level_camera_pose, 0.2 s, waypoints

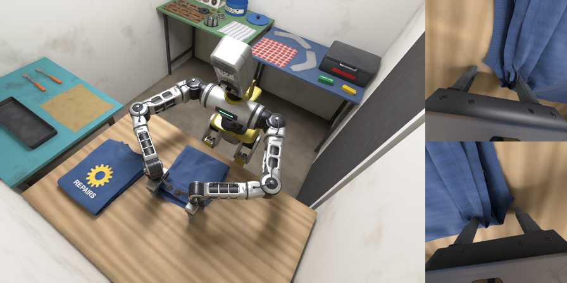R -171 1035 474, 1 100 2, -48 2 -88, 80. L 8 1038 378, 1 100 2, 48 -3 88, 80. Base. Camera 1841, 7 80 60, 100 -8 0
R457759369501600502452502412080 L502760345501600502548497588080 B500500500

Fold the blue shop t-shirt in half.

R457759367501600502452502412087 L501760344501600502548498588087
